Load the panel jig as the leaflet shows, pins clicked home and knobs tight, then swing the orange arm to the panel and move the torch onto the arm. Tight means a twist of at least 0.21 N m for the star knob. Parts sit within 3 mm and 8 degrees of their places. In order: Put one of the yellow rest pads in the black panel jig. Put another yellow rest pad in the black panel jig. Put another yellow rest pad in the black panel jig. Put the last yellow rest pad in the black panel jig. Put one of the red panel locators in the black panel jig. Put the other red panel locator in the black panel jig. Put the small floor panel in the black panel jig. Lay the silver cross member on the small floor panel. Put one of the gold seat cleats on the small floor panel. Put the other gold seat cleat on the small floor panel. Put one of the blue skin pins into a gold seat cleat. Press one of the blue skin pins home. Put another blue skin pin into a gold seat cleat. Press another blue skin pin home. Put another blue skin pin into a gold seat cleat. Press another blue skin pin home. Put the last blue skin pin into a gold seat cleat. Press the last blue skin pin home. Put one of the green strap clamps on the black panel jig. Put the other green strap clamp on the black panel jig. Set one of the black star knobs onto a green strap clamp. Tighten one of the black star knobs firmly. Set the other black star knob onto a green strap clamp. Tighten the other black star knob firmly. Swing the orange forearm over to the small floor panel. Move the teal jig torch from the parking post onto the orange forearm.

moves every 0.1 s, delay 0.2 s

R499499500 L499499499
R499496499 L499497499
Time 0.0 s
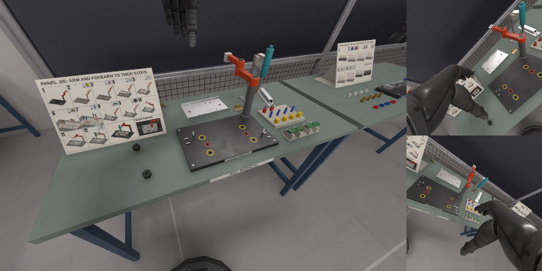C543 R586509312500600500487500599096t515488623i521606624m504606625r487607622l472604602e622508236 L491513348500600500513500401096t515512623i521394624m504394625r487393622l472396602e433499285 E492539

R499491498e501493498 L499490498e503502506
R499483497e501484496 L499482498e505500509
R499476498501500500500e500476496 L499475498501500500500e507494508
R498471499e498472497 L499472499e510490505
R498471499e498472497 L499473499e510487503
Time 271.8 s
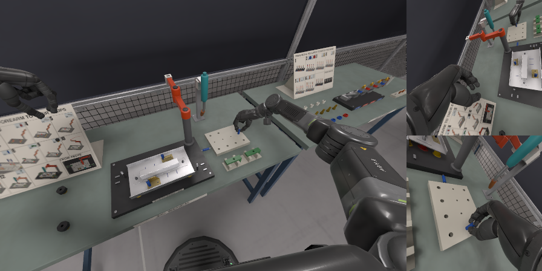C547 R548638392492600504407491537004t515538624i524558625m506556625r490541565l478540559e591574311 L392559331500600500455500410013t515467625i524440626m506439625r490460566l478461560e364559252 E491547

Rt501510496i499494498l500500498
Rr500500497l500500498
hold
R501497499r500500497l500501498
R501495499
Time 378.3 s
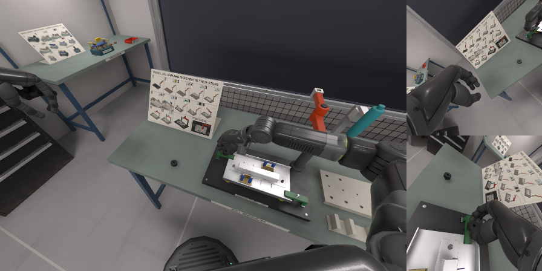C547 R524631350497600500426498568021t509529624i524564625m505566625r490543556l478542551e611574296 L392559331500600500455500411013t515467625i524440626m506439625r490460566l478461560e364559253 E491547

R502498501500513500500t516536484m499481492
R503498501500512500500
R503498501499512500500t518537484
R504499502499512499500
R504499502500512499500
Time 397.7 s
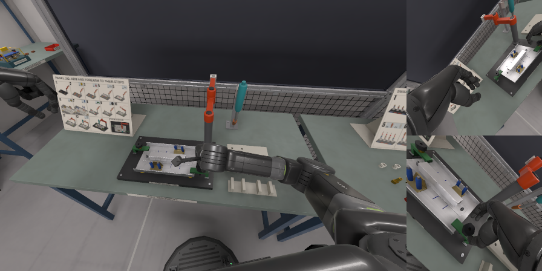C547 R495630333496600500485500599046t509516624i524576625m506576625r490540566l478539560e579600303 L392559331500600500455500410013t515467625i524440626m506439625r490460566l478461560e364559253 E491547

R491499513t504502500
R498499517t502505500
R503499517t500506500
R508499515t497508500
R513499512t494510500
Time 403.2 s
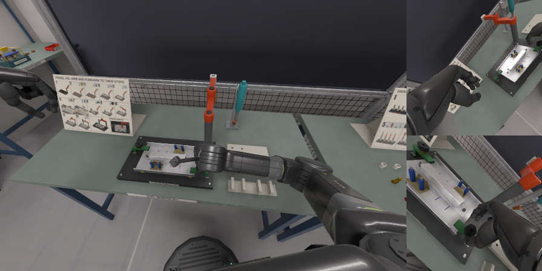C547 R494630333496600500485500599049t518513625i524576625m506576625r490540566l478539560e578599304 L392559331500600500455500411013t515467625i524440626m506439625r490460566l478461560e365559253 E491547

R496500515t496505499
R501499517t496506499
R507499516t495508499
R512499514t493509499
R517500508t490508499
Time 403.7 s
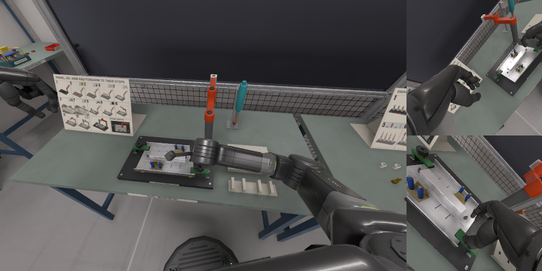C547 R490630339496600499485500599049t521513625i524576625m506576625r490540566l478539560e574599306 L392559331500600500455500411013t515467625i524440626m506439625r490460566l478461560e365559254 E491547

R519501500t489503499
R517501492t491498500
R512500485t495495501
R506499483t499495501
R501499482t501495501e501501498
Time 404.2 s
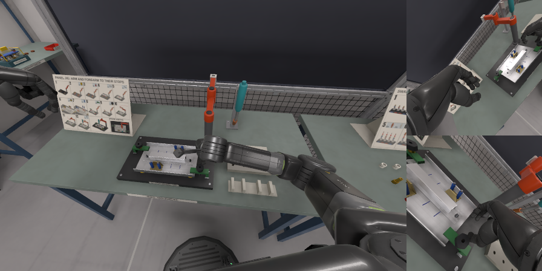C547 R497630340496600500485500599038t510524623i524576625m506576625r490540566l478539560e579598304 L392558331500600500455500411013t515467625i524440626m506439625r490460566l478461560e365559253 E491547

R496500484t503495501
R492499487t505494501
R488500491t507495501
R486499498t509497500
R487499505t509500500
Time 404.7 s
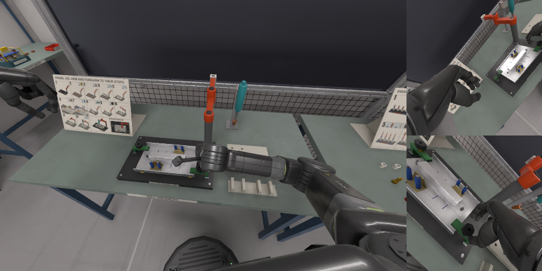C547 R495631333496600500485500599045t508516624i524576625m506576625r490540566l478539560e579599303 L392559331500600500455500410013t515467625i524440626m506439625r490460566l478461560e364559253 E491547

R489499512t508503500
R495499516t506505500
R500499518t503508500
R506498517t500509499
R511499514t496510499
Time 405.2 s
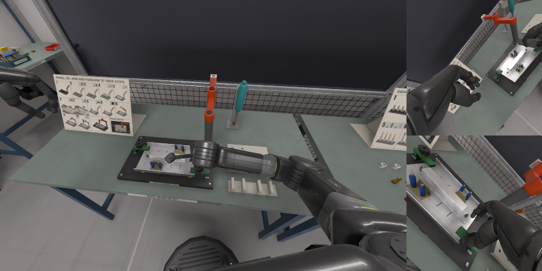C547 R490631337496600499485500599051t520510625i524576625m506576625r490540566l478539560e574600305 L392559331500600500455500410013t515467625i524440626m506439625r490460566l478461560e365559253 E491547

R516499508t493508499
R518500501t491504500
R517501493t489500500
R513501486t490496501e511498496
R508501482t492491501
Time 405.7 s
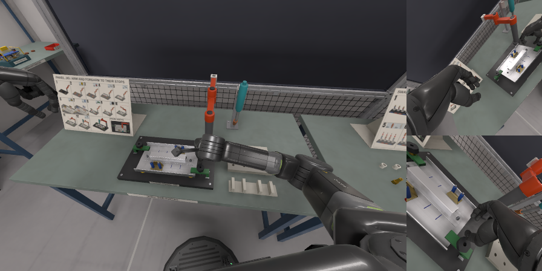C547 R495630341496600500486500599036t519526623i524576625m506576625r490540566l478539560e578598305 L393559331500600500455500411013t515467625i524440626m506439625r490460566l478461560e365559253 E491547

R502500481t496488501
R496501481t500487502
R491500486t503490501
R491500487t505492501
R497500488t505496500
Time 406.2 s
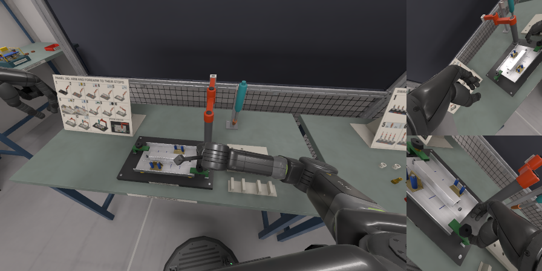C547 R496631334496600500485500599044t508517624i524576625m506576625r490540566l478539560e580599303 L392559331500600500455500410013t515467625i524440626m506439625r490460566l478461560e364559253 E491547

R501500490500487500500t504501500
R503500494501466500500t502504500
R503499498502450500500t501505500e542470501
R503499499502445500500
R502498500501445501500
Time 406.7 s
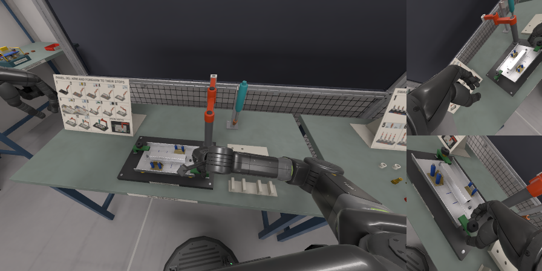C547 R495631330497600500457499590047t515515624i524576625m506576625r490540566l478539560e584598302 L392559331500600500455500411013t515467625i524440626m506439625r490460566l478461560e365559253 E491547

R501498500501450502500e518464509
R500497501501454502500
R501498501502456502500
R501498501501455502500
R501498500501454501500
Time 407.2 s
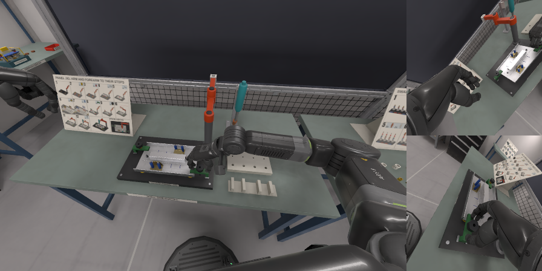C547 R495631330498600499403498523044t515517624i524576625m506576625r490540566l478539560e596581306 L392559331500600500455500410013t515467625i524440626m506439625r490460566l478461560e365559253 E491547

R500498500502451501500
R500498499502458501500
R500498499500477501500
R501499499500493500500
R502499499500499500500
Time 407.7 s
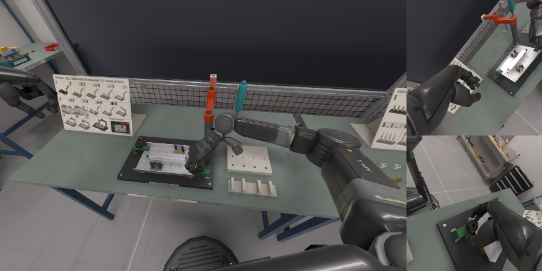C547 R495631330496600500413497450044t515517624i524576625m506576625r490540566l478539560e587578312 L392559331500600500455500410013t515467625i524440626m506439625r490460566l478461560e365559253 E491547

Rt500505500i500495500m500495500
hold
Ri500495500m500495500
Rt500504500i500495500m500495500
Rt500504500i500495500m500495500
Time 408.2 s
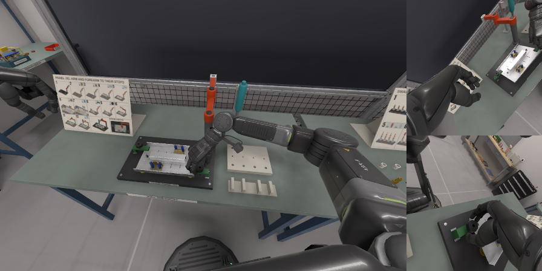C547 R495631330496600499414496448036t515521624i524572625m506572625r490540566l478539560e585578313 L392559331500600500455500410013t515467625i524440626m506439625r490460566l478461560e365559253 E491547

Rt500504500i500495500m500495500
Rt500504500i500495500m500495500
Rt500499500i500495500m500494500
Rt500505499i499497499m500497499
Rt502520494i498491497m500491496r500500498l501501498
Rt504533488i498486495m499486493r500500497
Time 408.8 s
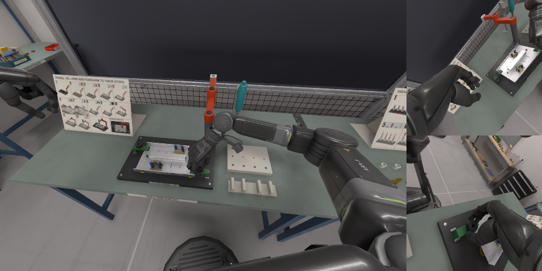C547 R495631330496600499414496448026t515524625i524565626m506565626r490540566l478539560e585578313 L392559331500600500455500411013t515467625i524440626m506439625r490460566l478461560e365559253 E491547

Rt504537485i498483494m499484492l501500497
Ri497482494m499483492r500500497l500500497
Rt505535486r500500497
Ri497482493r500500497l500500498
Rr500500497l501501498
hold
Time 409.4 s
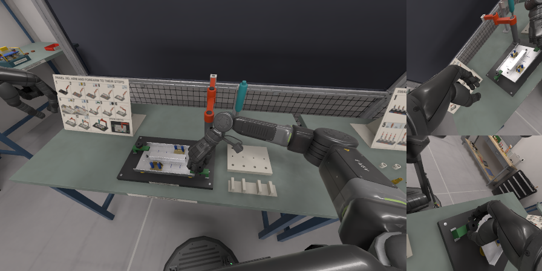C547 R495631330496600499414496448022t514527624i523564625m506564625r490540562l479540556e585578313 L392559331500600500455500411013t515467625i524440626m506439625r490460566l478461560e365559253 E491547

Rr500501497l500501498
R501499499500504500500
R501499499500515500500
R501499499500525500500t506535485r500501498l500501498
R501499500499530500500
R502499500499532500500
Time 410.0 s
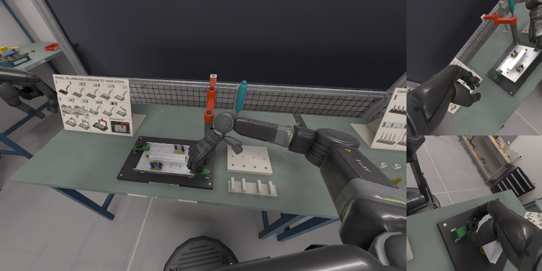C547 R495631330497600499410497456022t513527624i524564625m506564625r490541558l479541553e587578312 L392559331500600500455500410013t515467625i524440626m506439625r490460566l478461560e365559253 E491547

R502499500499532500500t508535486m499482492r499502499
R501499500499532500500
R501499500499532500500
R501499500499532501500
R502499500499532500500t511535485
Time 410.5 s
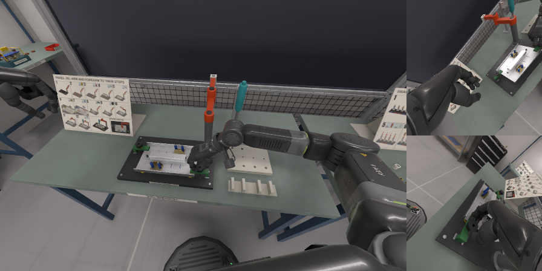C547 R495631330497600499400497508022t512527624i524564625m506564625r490543556l478542551e595578308 L392559331500600500455500411013t515467625i524440626m506439625r490460566l478461560e365559253 E491547

R502499501499530500500
R501499501500523500500
R502499502500517500500t513535485m499480490
R503499502500513500500
R503499502500512500500t515535485i497485494
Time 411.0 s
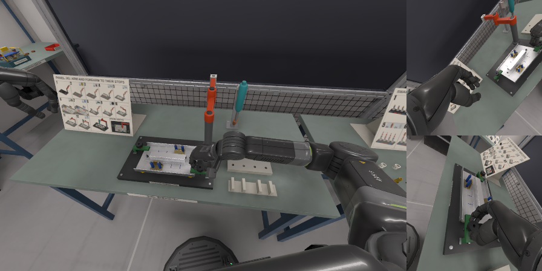C547 R495631330496600499416497555021t510528624i524562625m506566626r490543555l478542551e596584305 L392559331500600500455500410013t515467625i524440626m506439625r490460566l478461560e365559253 E491547

R503499502500512499500
R501499500500500500500
hold
R502499500
hold
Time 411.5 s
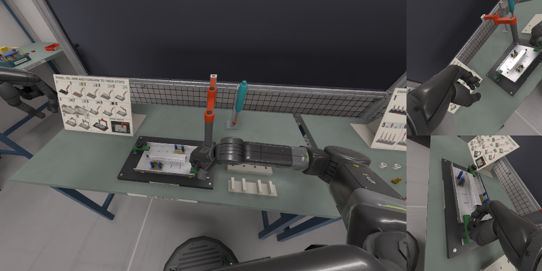C547 R495631329496600500425497566021t511528624i525561624m506566625r490543555l478542551e594587304 L392559331500600500455500411013t515467625i524440626m506439625r490460566l478461560e365559253 E491547

Rt514535485m499479491
hold
Rt512530488i497487495m500482492
Rt504513496i499495498m501492497
Rt498500500i500501500m501500500
